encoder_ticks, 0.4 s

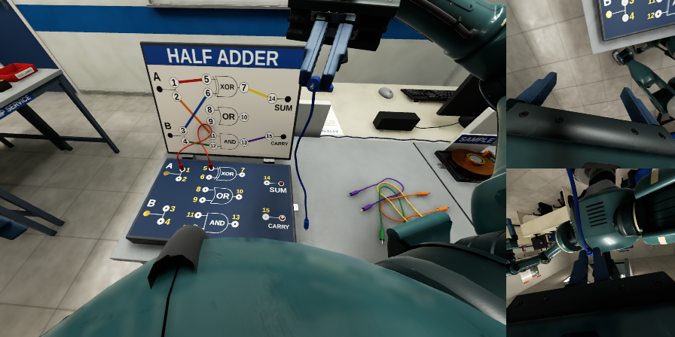R joints 99 57 -75 106 -8 96 -72, 271 -146 454, -72 60 -35, -63 -77 -2, 11. L joints -27 110 39 123 110 -88 -4, 348 321 275, 1 -1 -100, -74 -68 0, 110. Torso joints 411. Base. Head -17 50. Camera 103 -23 534, 61 -19 -77, -30 -95 0
3178,2696,1191,3254,1954,3136,1232,11,1741,3298,2487,3447,3303,1046,2005,110,411,0,0,2048,1850,2616

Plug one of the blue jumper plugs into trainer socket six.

3177,2657,1182,3223,1946,3125,1224,0,1741,3297,2487,3447,3303,1046,2004,110,411,0,0,2048,1851,2616
